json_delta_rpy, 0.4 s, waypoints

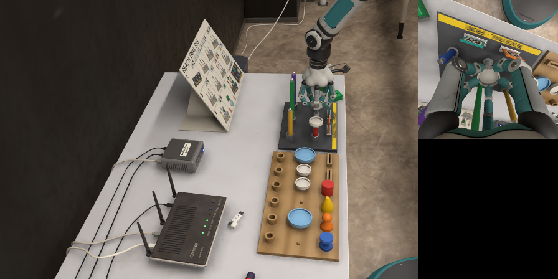R 483 -301 108, 0 1 -100, 59 81 0, 39, tips 0 -26 145, 26 -8 145, 17 23 146, -17 23 146, -26 -8 145. Base. Camera 464 1168 1087, 22 -76 -61, -97 -20 -10

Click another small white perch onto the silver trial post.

{"arm": {"position": {"x": -1.2, "y": -0.9, "z": -8.0}, "rotation": {"roll": -0.2, "pitch": -0.5, "yaw": -0.2}, "grip": 0.16, "thumb": {"thumb_x": 0.0, "thumb_y": 23.8, "thumb_z": -13.9}, "index": {"index_x": -32.0, "index_y": 10.5, "index_z": -21.0}, "middle": {"middle_x": -24.6, "middle_y": -27.3, "middle_z": -23.9}, "ring": {"ring_x": 22.9, "ring_y": -28.2, "ring_z": -23.0}, "little": {"little_x": 32.9, "little_y": 10.9, "little_z": -21.9}}, "base": {"forward": 0.2, "left": 0.0, "turn_left": 0.1}}
